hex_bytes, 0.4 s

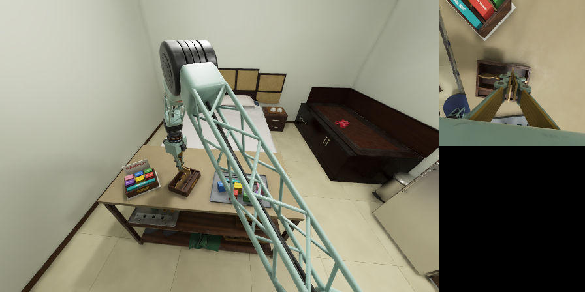R -270 739 715, -4 100 2, 36 0 93, 4. Camera 1665, 0 61 79, 100 0 0

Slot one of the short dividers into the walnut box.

80C7F982D800800800FFF
